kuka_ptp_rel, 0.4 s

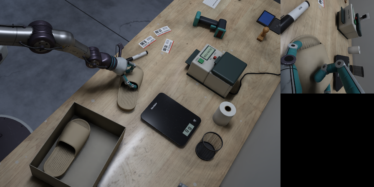R joints -49 91 44 -13 57, 500 513 68, 56 65 -52, 82 -33 47, 89, tips 0 -68 121, -15 -9 80, -59 34 120. Torso joints 785. Camera 880 -317 1230, -21 53 -82, 81 57 16

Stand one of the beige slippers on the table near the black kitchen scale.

GRIP(102.2)
SET_thumb({thumb_x 0.0, thumb_y -3.3, thumb_z 0.5})
SET_middle({middle_x -8.5, middle_y 5.3, middle_z -4.6})
